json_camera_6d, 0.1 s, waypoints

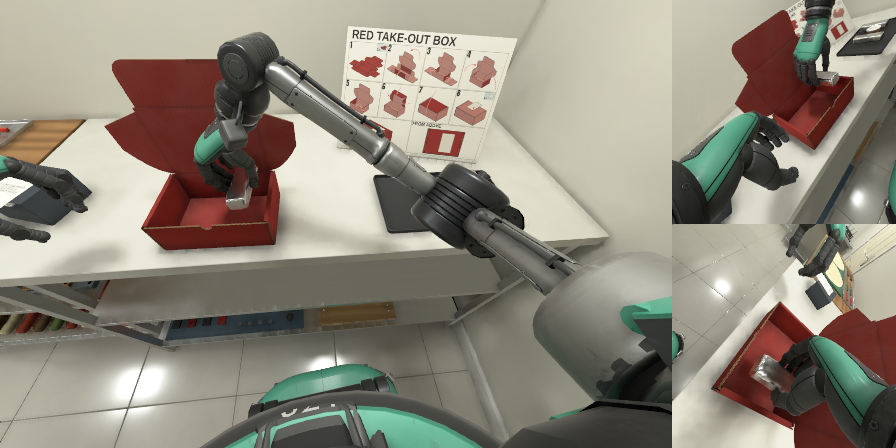R -188 -76 447, 10 51 85, -99 11 5, 35, tips 14 21 124, 21 70 126, 4 71 126, -12 71 122, -28 67 109. L -416 -8 344, 20 58 79, -39 79 -48, 41, tips 14 -19 125, 21 -75 126, 4 -75 125, -12 -75 122, -28 -76 109. Base. Head -11 46. Camera 430, 2 -61 -79
{"right": {"position": [-0.188, -0.076, 0.447], "rotation": [0.070, 0.853, -0.517, -0.993, 0.109, 0.047], "gripper": 0.035, "thumb": [0.014, 0.021, 0.124], "index": [0.021, 0.070, 0.126], "middle": [0.004, 0.071, 0.126], "ring": [-0.012, 0.071, 0.122], "little": [-0.028, 0.067, 0.109]}, "left": {"position": [-0.416, -0.008, 0.344], "rotation": [0.896, 0.213, -0.390, -0.395, 0.785, -0.477], "gripper": 0.041, "thumb": [0.014, -0.019, 0.125], "index": [0.021, -0.075, 0.126], "middle": [0.004, -0.075, 0.125], "ring": [-0.012, -0.075, 0.122], "little": [-0.028, -0.076, 0.109]}, "base": [0.000, 0.000, 0.000], "head": [-0.185, 0.797]}

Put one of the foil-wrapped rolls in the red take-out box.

{"right": {"position": [-0.192, -0.075, 0.454], "rotation": [0.073, 0.855, -0.513, -0.994, 0.107, 0.037], "gripper": 0.020, "thumb": [0.015, 0.033, 0.122], "index": [0.021, 0.064, 0.125], "middle": [0.004, 0.066, 0.125], "ring": [-0.012, 0.069, 0.122], "little": [-0.028, 0.066, 0.109]}, "left": {"position": [-0.415, -0.008, 0.343], "rotation": [0.896, 0.212, -0.390, -0.394, 0.784, -0.479], "gripper": 0.041, "thumb": [0.015, -0.019, 0.125], "index": [0.021, -0.075, 0.125], "middle": [0.004, -0.075, 0.125], "ring": [-0.012, -0.075, 0.122], "little": [-0.028, -0.077, 0.109]}, "base": [0.000, 0.000, 0.000], "head": [-0.188, 0.797]}
